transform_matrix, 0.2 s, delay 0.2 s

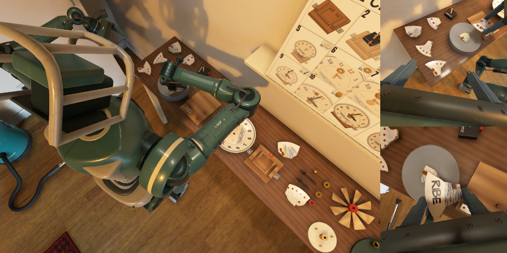R 397 31 109, 28 17 -95, 38 -92 -5, 75. L 410 336 204, 32 -55 -77, -87 -49 -1, 110. Base. Camera 15 -349 906, 28 25 -93, 54 -84 -6
right matrix: 0.880 0.385 0.278 0.397 0.350 -0.922 0.167 0.031 0.320 -0.049 -0.946 0.109; gripper: 0.075
left matrix: 0.374 -0.872 0.316 0.410 -0.674 -0.490 -0.553 0.336 0.637 -0.006 -0.771 0.204; gripper: 0.110
base: 0.000 0.000 0.000

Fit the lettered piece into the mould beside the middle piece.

right matrix: 0.582 0.805 0.118 0.366 0.745 -0.586 0.319 0.069 0.326 -0.098 -0.940 0.104; gripper: 0.071
left matrix: 0.374 -0.872 0.317 0.410 -0.674 -0.490 -0.553 0.336 0.637 -0.007 -0.771 0.204
